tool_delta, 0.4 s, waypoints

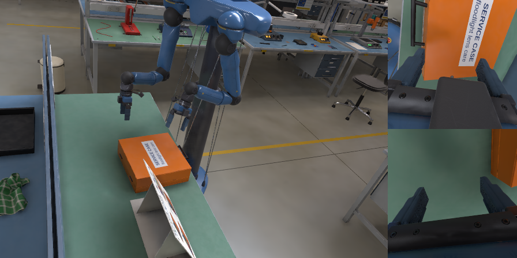R -222 1025 1538, 3 98 -21, 40 -21 -89, 92. L 76 950 1387, -22 90 -38, -82 -38 -42, 94. Base. Camera 1978, 11 56 82, 98 -18 0

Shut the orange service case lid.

done
